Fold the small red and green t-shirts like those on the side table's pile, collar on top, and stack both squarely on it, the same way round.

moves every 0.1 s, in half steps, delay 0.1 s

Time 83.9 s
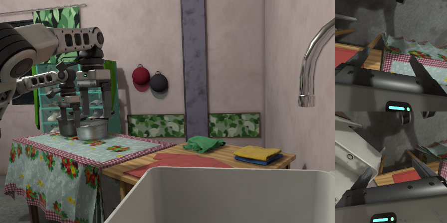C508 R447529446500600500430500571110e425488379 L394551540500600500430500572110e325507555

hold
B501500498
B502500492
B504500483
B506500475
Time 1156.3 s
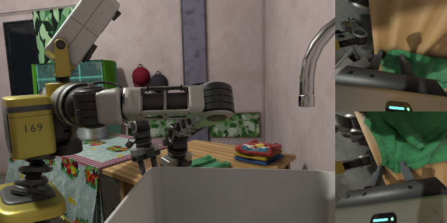C508 R502603487490597520576494565047e528519414 L479603512515598490576495565046e426532572

R498504499 L500502500
R498504499499500502493 L498504499500500500495
R497506498 L498504496
R497506498500500500495 L498502496499500502494
R496506495 L496504495
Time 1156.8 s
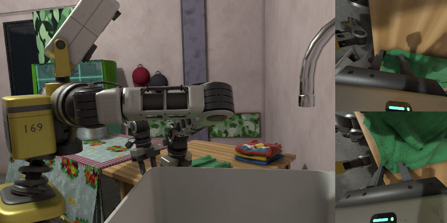C508 R502603487490597520576494565041e528519414 L479603512516598490576494565041e426532572

R496506495497500501495 L495504497499500502495
R496506495 L495504497
R496506495499500502494 L498506496500500500494
R494506494 L496506495
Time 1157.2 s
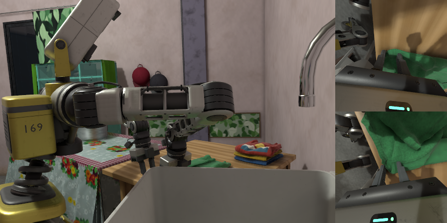C508 R502603487491597520576493565031e528519414 L478603512515598490576495565031e426532572

R496508495498500503494 L494506494499500502495
R496508495
R496508495497500501495 L495506497499500502494
R494506494 L493506496
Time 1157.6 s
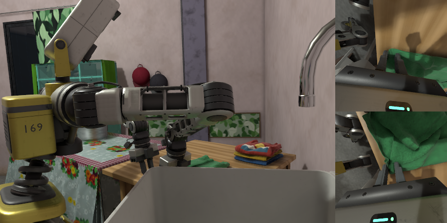C508 R501603487490597521576494565020e528519413 L478603511516598491576494565021e426532572

R494508494499500502492 L495506497499500502492
R498508496499500502492 L495506497499500502492
R498508496
R498506496
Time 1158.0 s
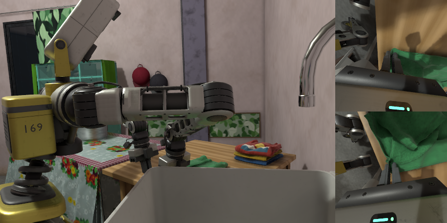C508 R501602486491597521576493565007e528519413 L477603510516598491576494565007e426532572

hold
hold
R499508497
hold
hold
L498506499
hold
hold
hold
hold
R499506497
hold
R499508497
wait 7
R499506497
hold
R499508497
hold
hold
hold
hold
hold
hold
R499506497
hold
R499508497
hold
hold
hold
hold
hold
R499506497
hold
hold
R499508497
hold
hold
hold
hold
hold
hold
R499506497
L497506498
hold
hold
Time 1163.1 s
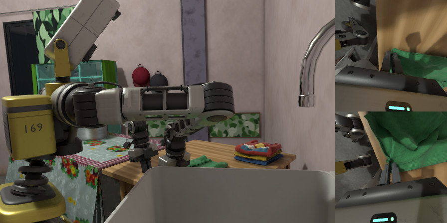C508 R500602486490597521575494565007e528519413 L477603510516598490576494565007e426532572

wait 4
R499504497 L498504499
R499502497 L498502499
R499498497 L498496499
R501492498 L499492502
R502486501 L501488503
R502482501 L502482501500500500495
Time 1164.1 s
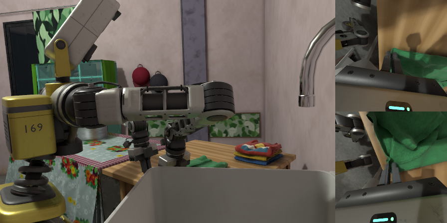C508 R500601486490597520576494565006e528519413 L477601510515598490576495565006e426532572

R502478501 L502478501
R503476502 L503476502
R502474504 L503474502
R502474504 L503474502
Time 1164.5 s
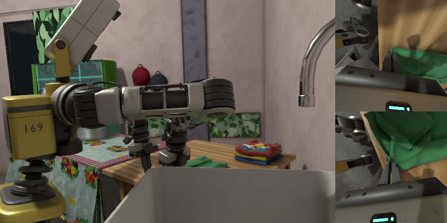C508 R501597486490597520576494565006e528517412 L477597511515598490576495565003e425530572

R502482501 L501482503
hold
L500500500
hold
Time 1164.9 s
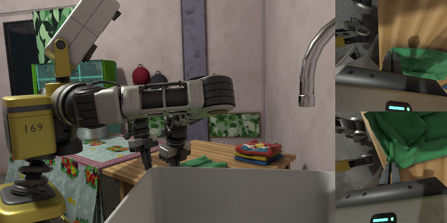C508 R501593487490597520576494565006e528515411 L478593511515598490576495565003e425528573

hold
R500502500500500500497
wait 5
R500492500 L500492500
R502482501501500498500 L502482501503500499500
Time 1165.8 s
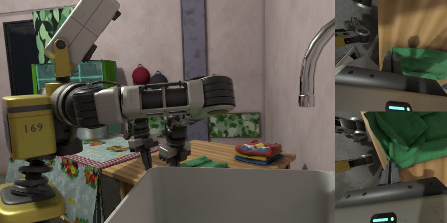C508 R501593487490597520576494565004e528515411 L478593511515598490576495565003e425528573

R502476504502500497500 L502478504504500498500
R502476504505500496500 L504476505505500496500
R506474506505500496500 L508474507503500495500
R509472508503500495500 L509472508503500495500
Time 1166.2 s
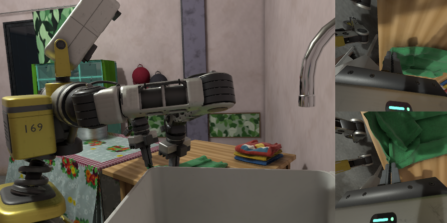C508 R502589487492597522575492565004e528513410 L478589512517598492576492565003e426525573

R512470511503500495500 L512470511505500496500
R515470513505500496500 L516468516505500496500
R521468516505502496500e497480501 L521468519505500496500
R523468520505502496500 L525468521505500496500
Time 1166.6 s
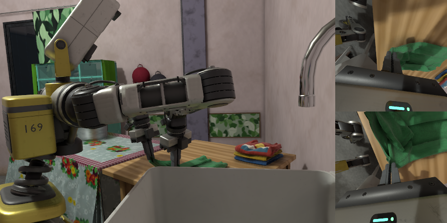C508 R504582489495597525575487565004e528510409 L481582514520598495576488564003e425522573

R527468525504500493500 L527470525506500494500
R531470530504500493500 L534470529506500494500e500478500
R537472533506500494500 L538472534506500494500e500480500
R539476536506500494500 L541476537506500494500e500486500
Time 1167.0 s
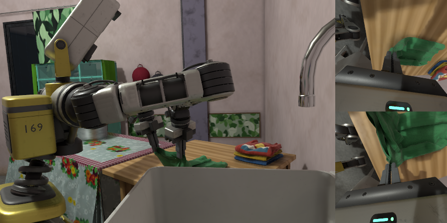C508 R510576494499596527575482564004e527507411 L487576519524597498575483564003e425518573

R543478538506500494500 L544480539506500494500e500488500
R543482541507500492500 L547482543507500492500
R546486540507500492500 L548486544507500492500
R548490544506500494500 L550488545506500494500
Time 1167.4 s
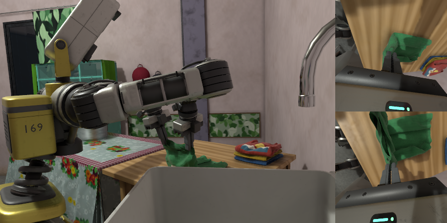C508 R519571503503595531574477563004e527506415 L497571528528596502574477563003e426515573

R550496545506500494500 L552496546506500494500
R548500544507500492500 L552502546507500492500
R547506543507500492500 L548506544507500492500
R545510542506500494500e498506536 L547508543507500492500
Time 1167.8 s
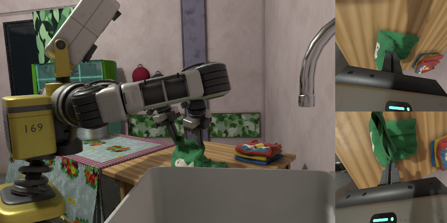C508 R530570512508593535573471562004e527507422 L508570538532594506573471562003e428515571

R544514539506500494500 L546514540505500491500
R540518535505500491500 L543518538504500493500
R537522533505500491500 L537522535506500494500
R533524531506502494500 L535522532506500494500e515508490
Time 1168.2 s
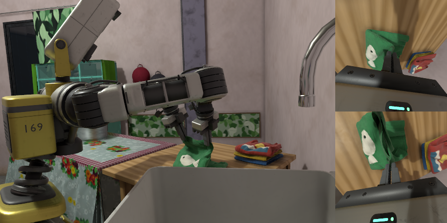C508 R539573521512592539571465561004e527509429 L518573547537592509572465561003e431518570

R529526526506502494500 L529526526506500494500
R525526521506500494500 L526526522506500494500
R520528518505500496500 L521528519506500494500
R517528514505500496500 L518528517506500494500
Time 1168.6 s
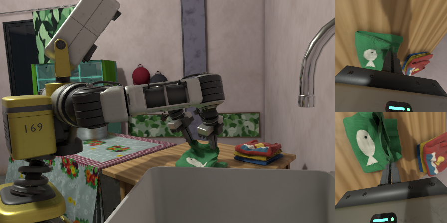C508 R546578526516589542570460559004e526514434 L524578552540591513570460559003e434521568

R514528512503500495500 L514528512503498495500
R509528508503500495500 L511526509503498495500
R508526507505500496500 L506526506505500496500
R504524505505500496500 L504526505
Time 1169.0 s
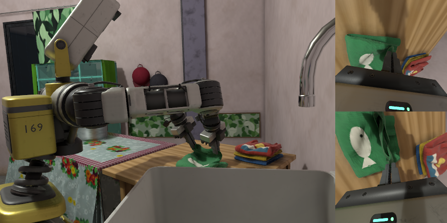C508 R549584529519588544568456558004e526518436 L528584555544589516568456559003e435524566

R503522502 L502522504502500497500
R502518501502500497500 L502518501502500497500
R500510500 L500512500
hold
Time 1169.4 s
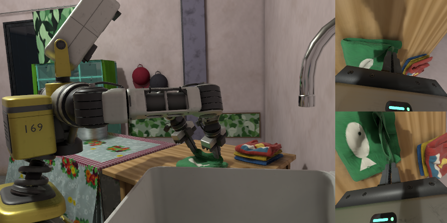C508 R550589530521586546567453557004e526521437 L528589556546587517567453557003e435527566

R500500500
hold
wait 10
R505502503501500498500 L504502505502500497500
R508504507505500496500 L508504507505500496500
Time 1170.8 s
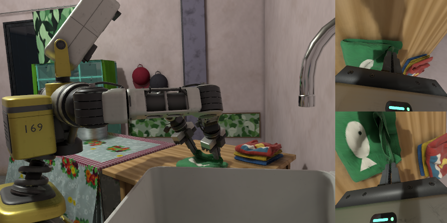C508 R549590530521586546567453557004e526521437 L528590556546587517567453557003e435527566

R508506509506500494500 L508506509505500496500
R509506508505500496500 L509504508506500494500
R509504508503500495500 L509504508506500494500
R509504508504500493500 L509506508505500496500
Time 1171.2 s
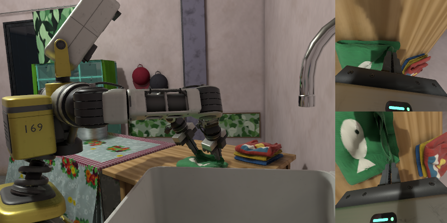C508 R551591531524584549566449556004e526522437 L530590558549585520566449556003e436528566

R509504508506500494500 L508506509505500496500
R509504508505500496500 L509504508503500495500
R509504508505500496500 L511504509504500493500
R509504508503500495500 L509504508506500494500
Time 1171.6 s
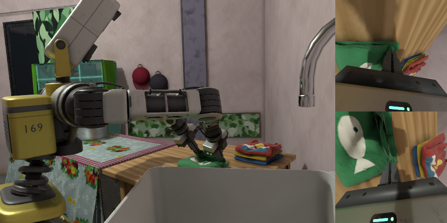C508 R553592533527582551564445554004e525523438 L532592559552583523564445554003e436529565

R507504504502500497500 L504504505
hold
R500500500
hold
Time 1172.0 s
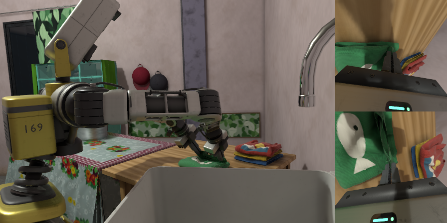C508 R554592534528580553562443553004e525524439 L534592560554581524562443553003e436530565

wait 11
R503500502500500500510 L503500502500500500510
R505500503500500500508 L504500505500500500509
R504502505 L504500505
R504502505500500500506 L505502503500500500506
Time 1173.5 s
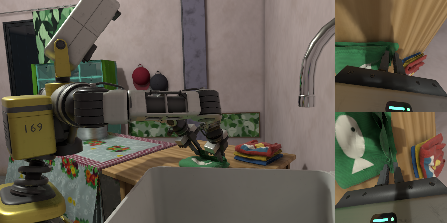C508 R555592534528580553562443553012e525524439 L534592561554581524562443553012e437530565

R506502506 L507502504e507494495
R508502507 L508502507
R508504509501500498500 L509502508
R511506509 L511506509501500498500
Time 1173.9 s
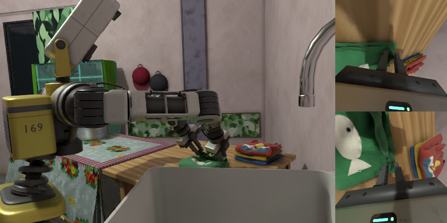C508 R556593536528580553562443553018e524525440 L535592562554581525562443553018e438530564

R513506510501500498500 L515508511
R514506512504500498500 L514508512502500497500
R514508512 L516508512
R514508512501500498500 L515508513501500498500
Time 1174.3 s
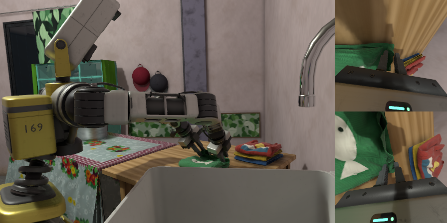C508 R559594538529579554562441552018e523527443 L538594564555580525562441553018e439531562

R514506512502500497500 L515506511503500499500
R513502510 L513502510504500498500
R511496509 L510498510
R508492507 L507494511
